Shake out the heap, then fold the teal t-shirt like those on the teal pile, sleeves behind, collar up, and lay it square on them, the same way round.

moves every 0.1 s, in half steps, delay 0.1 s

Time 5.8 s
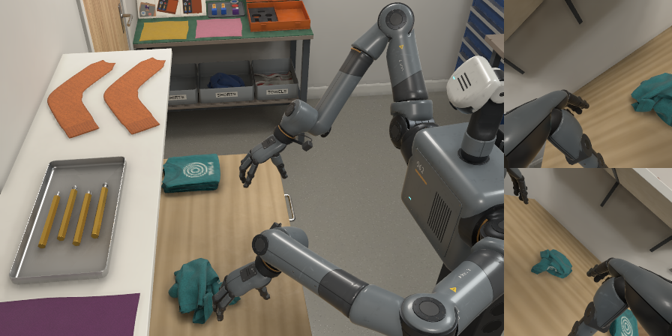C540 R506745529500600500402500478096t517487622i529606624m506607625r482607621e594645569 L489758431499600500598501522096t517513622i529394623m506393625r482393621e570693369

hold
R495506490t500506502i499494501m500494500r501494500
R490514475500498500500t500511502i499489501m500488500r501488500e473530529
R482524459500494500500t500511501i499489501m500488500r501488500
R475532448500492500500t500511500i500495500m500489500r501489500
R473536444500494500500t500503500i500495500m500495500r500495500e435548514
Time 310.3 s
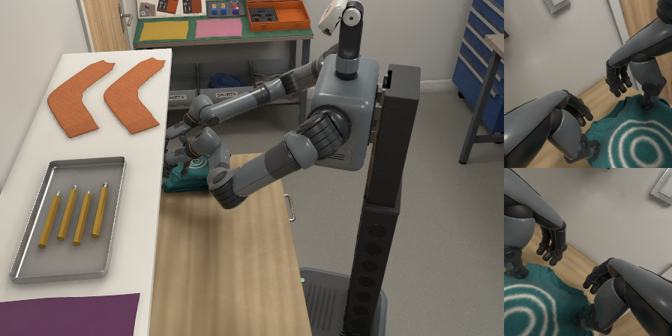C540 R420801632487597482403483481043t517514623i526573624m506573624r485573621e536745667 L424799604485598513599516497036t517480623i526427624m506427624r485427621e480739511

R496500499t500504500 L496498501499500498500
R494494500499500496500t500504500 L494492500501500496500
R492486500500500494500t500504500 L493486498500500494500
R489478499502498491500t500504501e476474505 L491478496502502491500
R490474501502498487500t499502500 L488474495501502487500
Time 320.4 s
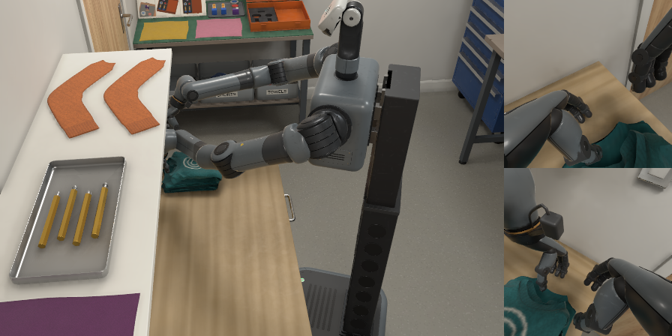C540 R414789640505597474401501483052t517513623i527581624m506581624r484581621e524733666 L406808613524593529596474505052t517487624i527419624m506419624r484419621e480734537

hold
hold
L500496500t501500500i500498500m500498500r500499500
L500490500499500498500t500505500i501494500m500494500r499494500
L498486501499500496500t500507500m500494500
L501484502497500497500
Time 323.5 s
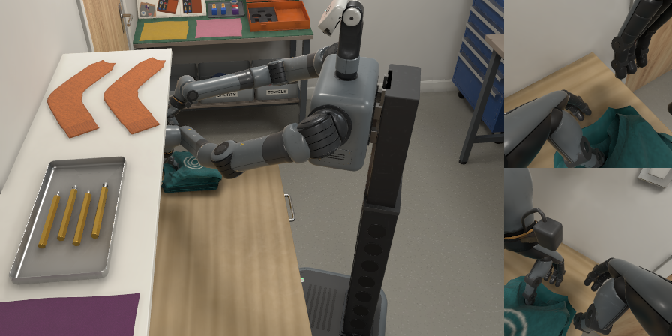C540 R414789640505597474401501483052t517513623i527581624m506581624r484581621e524733666 L414809615532591525594466505066t517496623i527413624m506413624r484413621e480734537

L491502498499500504500t500496500
L492502500t500495500
L493502498t500495500
L491504498501500502500t500494500
L491504498499500504500
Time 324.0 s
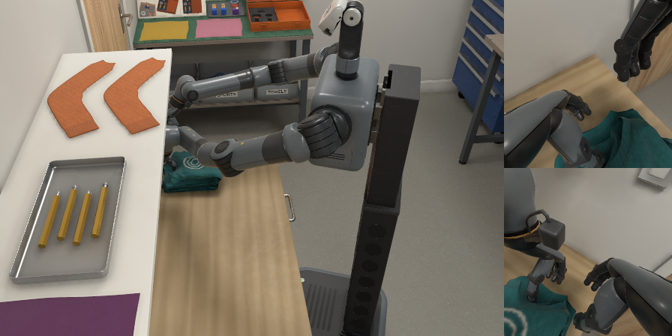C540 R414789640505597474401501483052t517513623i527581624m506581624r484581621e524733666 L412809615530592525595468505067t517496623i527413624m506413624r484413621e481733539

L491502498499500504500t500493501
L491502498
L491504498499500504500t500492501
L491504498
L491504498t500491500
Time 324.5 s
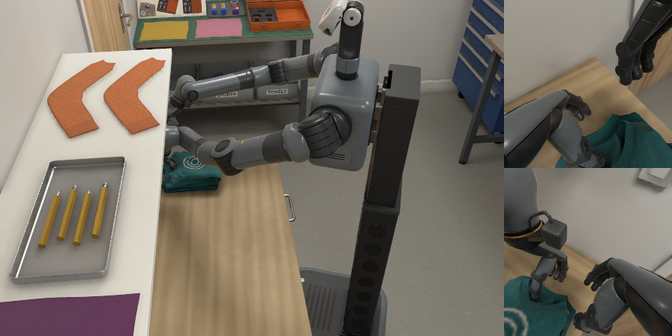C540 R414789640505597474401501483052t517513623i527581624m506581624r484581621e524733666 L410809615528593524595470505067t517497624i527413624m506413624r484413621e481733540

L491506498501498504500
L489506499t500490500
L491506496499500502500
L493506498499500502500
hold
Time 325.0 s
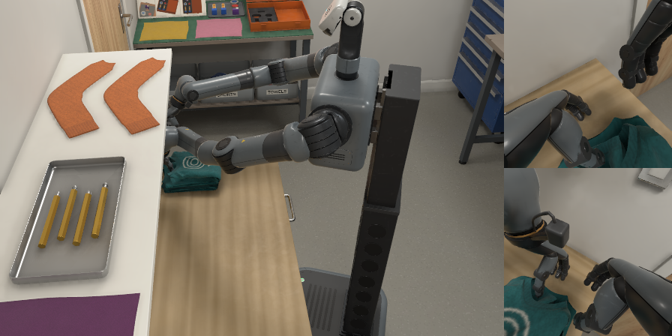C540 R414789640505597474401501483052t517513623i527581624m506581624r484581621e524733666 L408809615526593525596472505065t517495623i527413624m506413624r484413621e481732541

Lt500490500
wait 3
L497500497t501490500
L497494497499500502500
L499486498
L499478498499500502500
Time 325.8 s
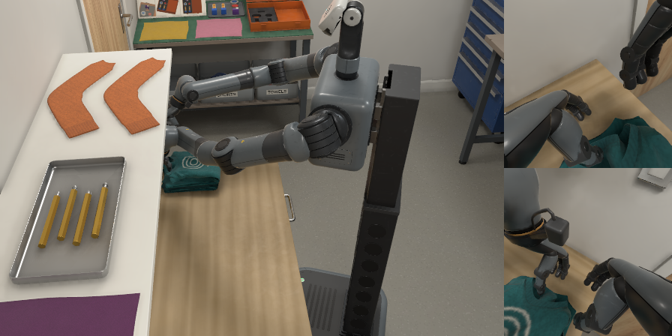C540 R414789640505597474401501483052t517513623i527581624m506581624r484581621e524733666 L408808614526594524596472505059t517489624i527413624m506413624r484413621e481732540

L501472496499500504500t499503500
L503472495499500504500t499507500
L502476491499500504500t499508500
L501476489497500505500e487490470
L503476489497502505500t500503500
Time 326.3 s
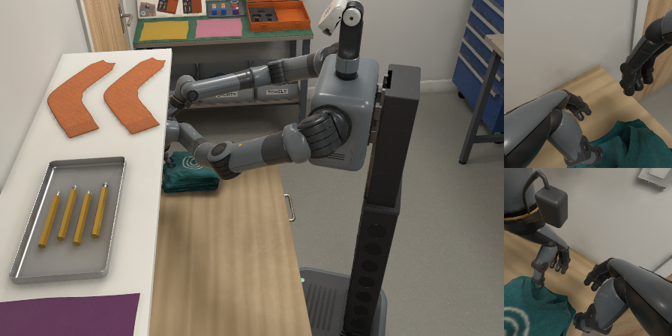C540 R414789640505597474401501483052t517513623i527581624m506581624r484581621e524733666 L408801613522595523597476506061t517491624i527413624m506413624r484413621e478732533

L505478488497504505500
L507480488498504507500
L506480484498502507500
L508480483498502507500
L508482483498504507500
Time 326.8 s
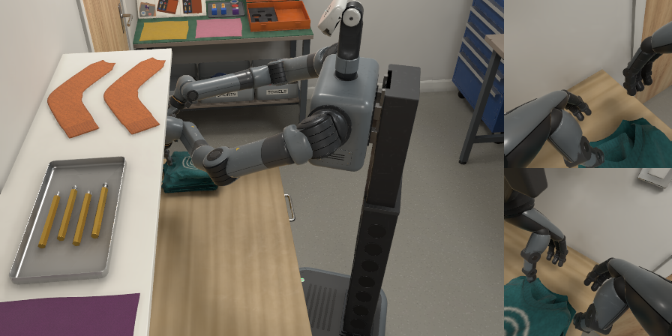C540 R414789640505597474401501483052t517513623i527581624m506581624r484581621e524733666 L409795609517597520598482504064t517493624i527413624m506413624r484413621e476730525

L508486485497504505500
L505490488499502502500
L503496495499500502500
hold
hold
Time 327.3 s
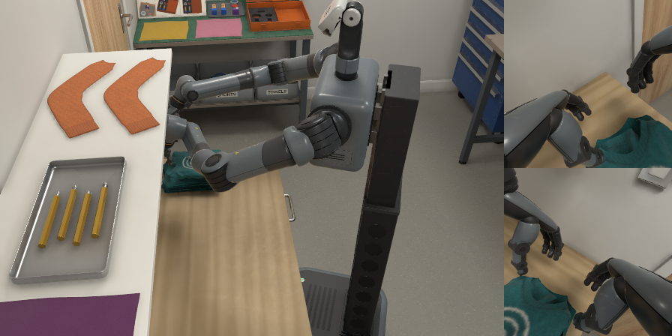C540 R414789640505597474401501483052t517513623i527581624m506581624r484581621e524733666 L410792606512598518599487503064t517493624i527413624m506413624r484413621e475730519

hold
L505498496
L512498492501500502500
L518502489499500502500
L521502486497500505500
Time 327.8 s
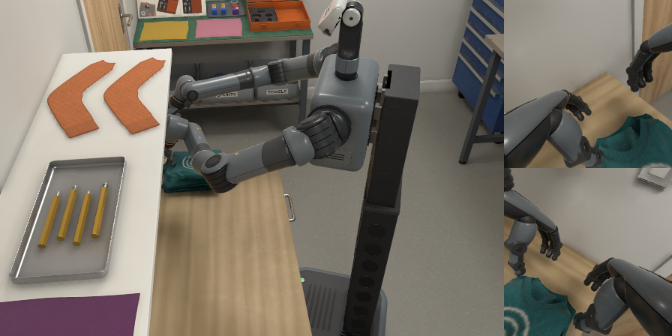C540 R414789640505597474401501483052t517513623i527581624m506581624r484581621e524733666 L412792605512598518599488503064t517493624i527413624m506413624r484413621e475730518

L520502488497498505500
L518506491
L514510492499500502500
L513512494497500503500
L511516495497500503500
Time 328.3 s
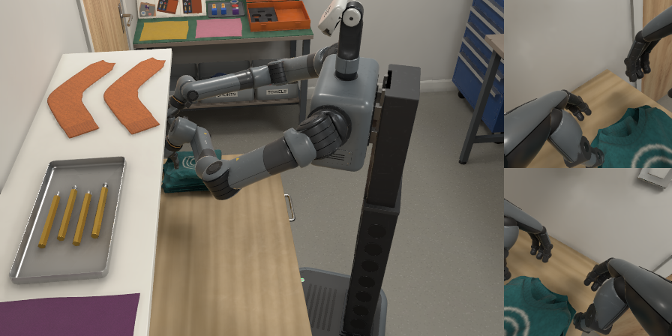C540 R414789640505597474401501483052t517513623i527581624m506581624r484581621e524733666 L416793602508598516600491504064t517493624i527413624m506413624r484413621e476732513

L510522497
L508524498499500502500e502504501
L504522499
L499522498
L499522498
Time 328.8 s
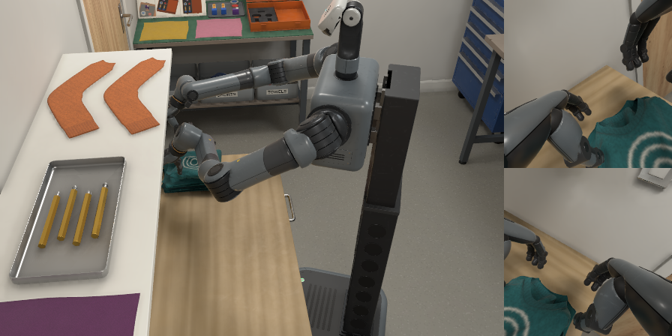C540 R414789640505597474401501483052t517513623i527581624m506581624r484581621e524733666 L418799601506599514600494504064t517493624i527413624m506413624r484413621e477734513

L499518498
L500514500
L500508500
L498502499
L495500495
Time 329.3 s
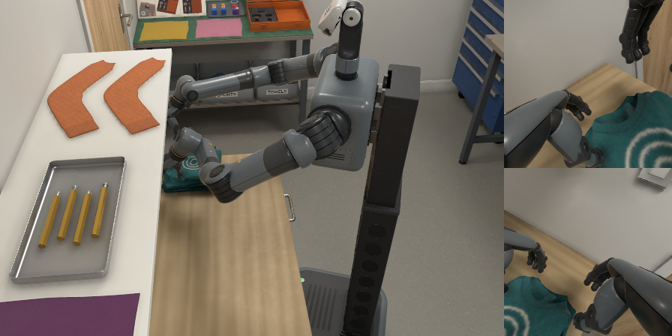C540 R414789640505597474401501483052t517513623i527581624m506581624r484581621e524733666 L418803601506599514600494504064t517493623i527413624m506413624r484413621e478736514

L490500494
L490502494
L491502496
L491502496
L491500496
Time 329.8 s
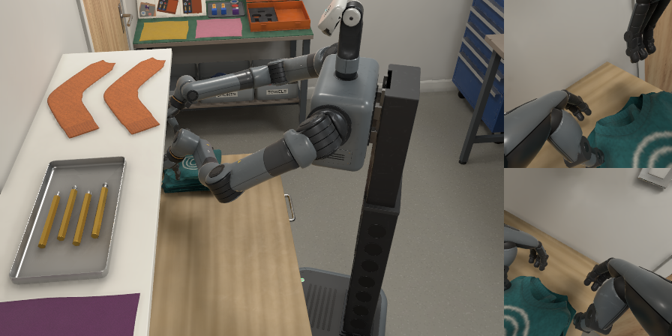C540 R414789640505597474401501483052t517513623i527581624m506581624r484581621e524733666 L416804600506599514600494504064t517494623i527413624m506413624r484413621e478736514

L490500494
L490500494
L490502494
L491502496
L493500498
